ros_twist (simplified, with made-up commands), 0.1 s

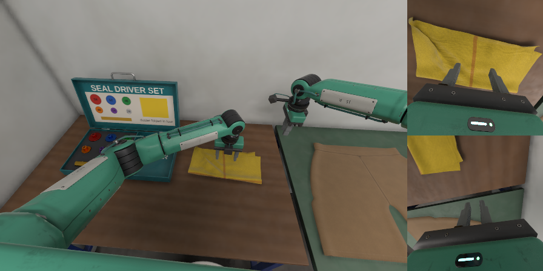R 685 -291 150, 0 0 -100, 100 -2 0, 20. L 594 -52 53, 1 1 -100, -3 -100 -1, 66. Base. Head 5 47. Camera 136 5 683, 67 6 -74, 9 -100 0

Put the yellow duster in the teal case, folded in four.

right_twist: {linear: {x: 0.000, y: 0.000, z: 0.000}, angular: {x: 0.00, y: 0.00, z: 0.00}}
right_gripper: {position: 0.020}
left_twist: {linear: {x: -0.010, y: -0.010, z: 0.002}, angular: {x: 0.00, y: -0.04, z: 0.08}}
left_gripper: {position: 0.066}
cmd_vel: {linear: {x: 0.000, y: 0.000}, angular: {z: 0.00}}
head: {pan: 0.00, tilt: 0.00}
